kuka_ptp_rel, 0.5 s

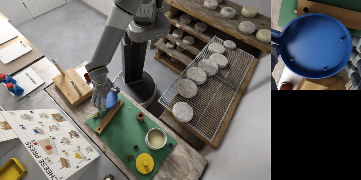R joints 22 42 -27 109 20 42 -37, 436 -360 96, 1 0 -100, 74 -67 1, 141, tips 0 -84 176, 30 75 179, 0 80 178, -30 74 178. Torso joints 906. Base. Camera 827 -331 856, -44 19 -88, 31 95 5

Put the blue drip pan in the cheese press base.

PTP_REL {A1 11.22, A2 -6.42, A3 0.72, A4 10.64, A5 0.47, A6 -6.15, A7 -11.52}
GRIP(125.9)
